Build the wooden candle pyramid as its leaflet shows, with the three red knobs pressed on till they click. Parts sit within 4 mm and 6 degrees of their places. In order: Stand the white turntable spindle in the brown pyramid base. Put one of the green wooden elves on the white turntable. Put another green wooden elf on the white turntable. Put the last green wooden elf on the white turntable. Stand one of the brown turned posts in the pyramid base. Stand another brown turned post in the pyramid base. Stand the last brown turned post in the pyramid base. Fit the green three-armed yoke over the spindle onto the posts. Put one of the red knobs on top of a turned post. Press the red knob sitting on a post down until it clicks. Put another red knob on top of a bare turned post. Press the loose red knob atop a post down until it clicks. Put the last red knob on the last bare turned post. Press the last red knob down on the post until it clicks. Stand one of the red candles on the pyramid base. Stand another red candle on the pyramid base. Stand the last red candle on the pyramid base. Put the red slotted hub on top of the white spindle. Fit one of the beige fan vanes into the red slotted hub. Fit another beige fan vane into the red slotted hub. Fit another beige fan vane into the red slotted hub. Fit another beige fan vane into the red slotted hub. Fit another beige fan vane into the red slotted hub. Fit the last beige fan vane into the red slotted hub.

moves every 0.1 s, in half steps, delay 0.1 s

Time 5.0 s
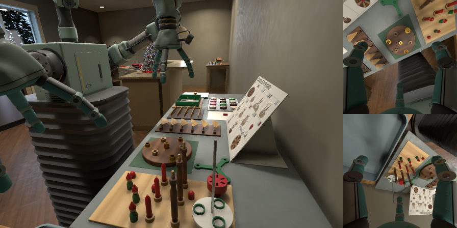C518 R449530316523595522520473594143t500418647i571541647m429541647e369498306 L498518411500600500475500403142t500582647i571459647m429459647e496467481

R539526484519480475500e528576491 L498498504
R550530490517478473500e542578490
R560530498515474473500e552578494
R572528507513470473500e568574495
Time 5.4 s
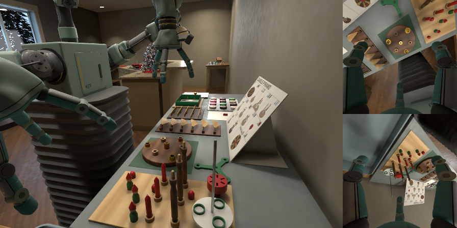C518 R456534313532588535505462592143t500418647i571541647m429541647e374509305 L498518411500600500475500403142t500582647i571459647m429459647e496467481

R583524517511466474500e584566497
R593516526509464474500e596558500
R601510534507460474500e608546504
R608500544503458474500e618532507
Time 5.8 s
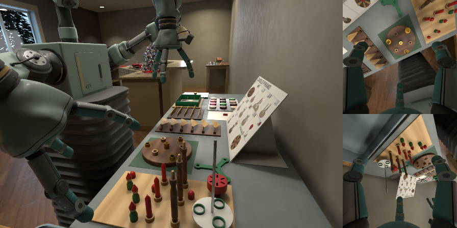C518 R469538315537581547483456588143t500418647i571541647m429541647e387518305 L498518411500600500475500403142t500582647i571459647m429459647e496467481

R612492550499456474500e623514511
R614480558493456474500e625496515
R614468562489454474500e627482521
R613458566485454475500e627464525
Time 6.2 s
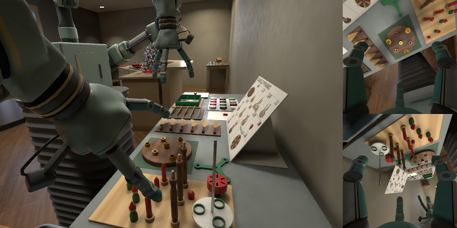C518 R487537323535576555457461581143t500418647i571541647m429541647e406519307 L498518411500600500475500403142t500582647i571459647m429459647e496467481

R609448568481454475500e625454531
R603440570475454475500e619438535
R597434568471454477500e614426542
R589432565467454479500e608412548 Le500504494
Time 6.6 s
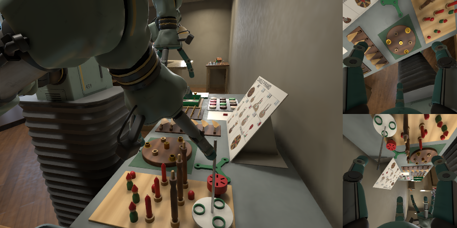C518 R504530333531577556433476570143t500418647i571541647m429541647e424511312 L498518411500600500475500403142t500582647i571459647m429459647e496467481

R578438559463454483500e602406554
R566450548459454488500e586406557
R551464534456456492500e576410557
R537478519456458498500e562418556
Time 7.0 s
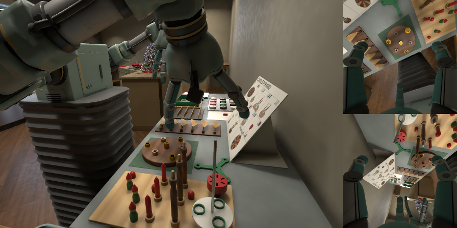C518 R516522341524585547416494554143t500418647i571541647m429541647e438496320 L498518411500600500475500403142t500582647i571459647m429459647e496467481

R524490505458462502500e552430552
R514498491460464506500e546440550
R507502484462468507500e540448547
R501500478464470509500e536450547
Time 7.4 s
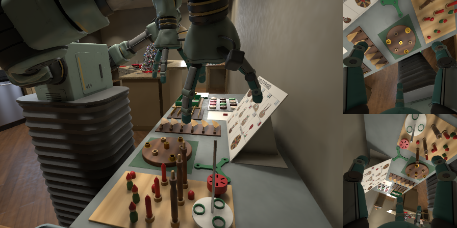C518 R521521341515594531406504535143t500418647i571541647m429541647e445486327 L498518411500600500475500403142t500582647i571459647m429459647e496467481

R499498474468474509500
R495494472470476509500
R493490472472480509500
R491486474474482509500
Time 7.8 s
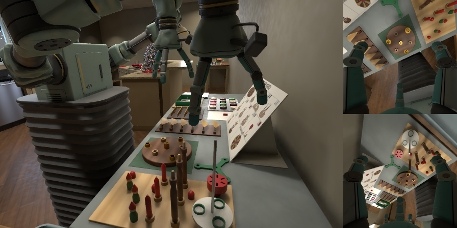C518 R521521336507598517402504520143t500418647i571541647m429541647e448480332 L498518411500600500475500403142t500582647i571459647m429459647e496467481

R491484476478486509500
R491484478482488507500
R491486482484490505500
R493488486488492504500
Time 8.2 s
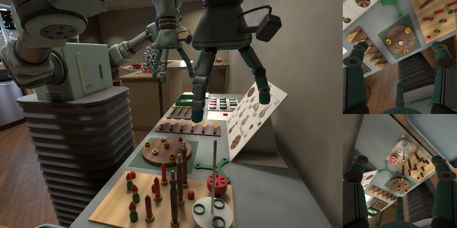C518 R520519332502600506401501512143t500418647i571541647m429541647e450476336 L498518411500600500475500403142t500582647i571459647m429459647e496467481

R494488490490494502500
R494492494494496502500
R496494500
hold
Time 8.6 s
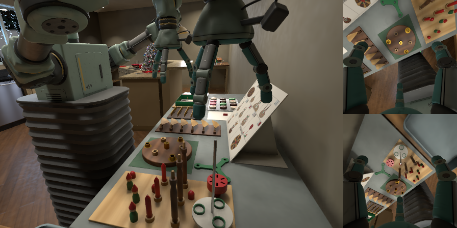C518 R519518329500600501400500508143t500418647i571541647m429541647e450474337 L498518411500600500475500403142t500582647i571459647m429459647e496467481

hold
hold
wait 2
R494496506
R492496508
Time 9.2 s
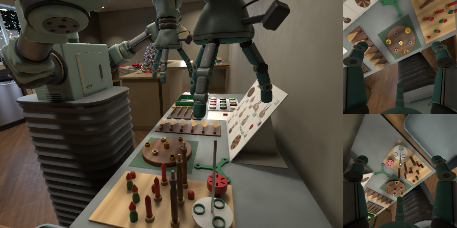C518 R519518329500600500400500508143t500418647i571541647m429541647e450474337 L498518411500600500475500403142t500582647i571459647m429459647e496467481

hold
hold
hold
R496496504
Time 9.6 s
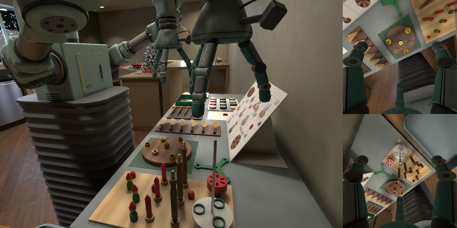C518 R519517330500600500400500508143t500418647i571541647m429541647e450474336 L498518411500600500475500403142t500582647i571459647m429459647e496467481

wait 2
R496508504t500508500i493496500m507496500 L501492522t500492500i493504500m507504500
R496522502t500512500i490494500m510494500 L506486544t500488500i489506500m511506500
R496546502t500511500i490494500m510494500 L511484578t500489500i490506500m510506500
R496560504t500509499i491495499m509495499e501534484 L518486603t500491500i491505500m509505500
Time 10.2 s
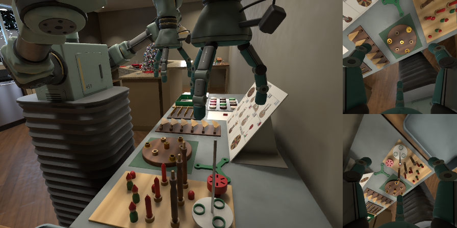C518 R519520330500600500400500508126t500429647i561535647m439535647e449476335 L499516416500600500475500403126t500571647i561465647m439465647e497466486

R498564504t500506500i491495500m509495500 L521492623t500494500i490506500m510506500
R498556504t500505500i490495500m510495500 L523496635t500495500i490506500m510506500
R496542502t500505500i490494500m510494500 L523498639t500495500i491505500m509505500
R496528504t500507500i490494500m510494500 L523498641t500493500i490506500m510506500
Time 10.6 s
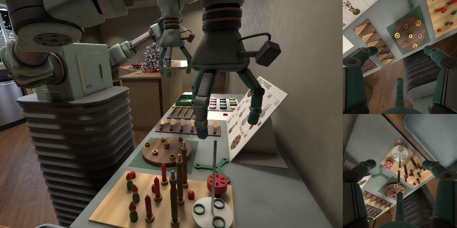C518 R519530330500600500400500508105t500436647i551529647m449529647e448481332 L502516435500600500475500403104t500564647i551471647m449471647e498466505

Rt500508500i490494500m510494500 L523498641t500492500i490506500m510506500
R496506502t500508500i490494500m510494500 L523498641500502500500t500492500i490506500m510506500
Rt500508500i490494500m510494500 L524498643t500492500i490506500m510506500
Rt500508500i490494500m510494500 L526498643t500492500i490506500m510506500
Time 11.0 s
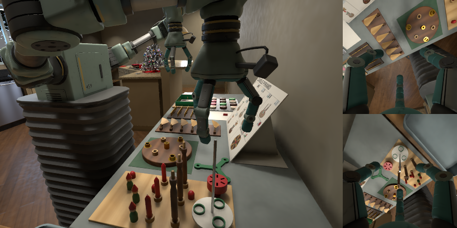C518 R519532330500600500400500508081t500446647i539523647m461523647e448482331 L506516457500600499474499403081t500555647i539477647m461477647e494467526

Rt500509500i489494500m511494500 L524498643t500491500i489506500m511506500
Rt500511500i489494500m511494500 L523498641t500491500i489506500m511506500
Rt500512500i489494500m511494500 L523500635t500488500i489506500m511506500
Rt500512500i489494500m511494500 L521502627t500488500i489506500m511506500
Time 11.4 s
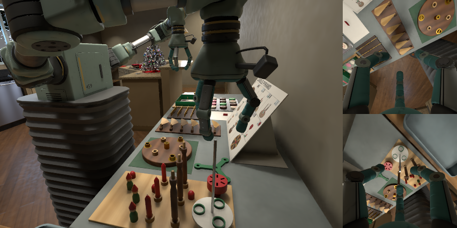C518 R519532330500600500400500508054t500458647i527516647m473516647e448482331 L510516479500600499474499403055t500543647i527484647m473484647e487470545

Rt500512500i489493500m511493500 L518508607t500487500i489507500m511507500
Rt500513500i495497500m505497500 L513510584t500487499i489507499m511507499
Rt500513500i495497500m505497500 L508510552t500487499i494503499m506503499
Rt500513500 Lt500487500i495503500m505503500
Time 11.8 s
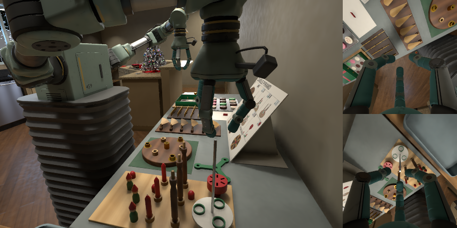C518 R519532330500600500400500508030t500473647i518511647m482511647e448482331 L513518494500600499474499403026t500527646i515491647m485491647e481473555

Rt500504498i491495497m509495497 Lt500488500
Rt500514493i479488488m521488488 Lt500497499i493504498m507504498
Rt500502500i500500499m500500499 Lt500486493i480512488m520512488
Rt500501502i506503502m494503502 Lt500496498i495503497m505503497
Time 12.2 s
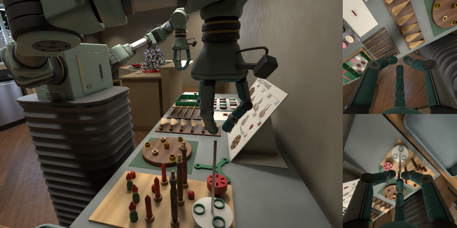C518 R519532330500600500400500508003t500486643i506503642m494503642e448482331 L513518495500600500474500404007t500516645i508496644m492496644e480473556

Ri509506505m491506505 Lt500489496i490506493m510506493
Lt500492497i490504494m510504494
Lt500505503i504496503m496496503
Lt500505504i507494504m493494504
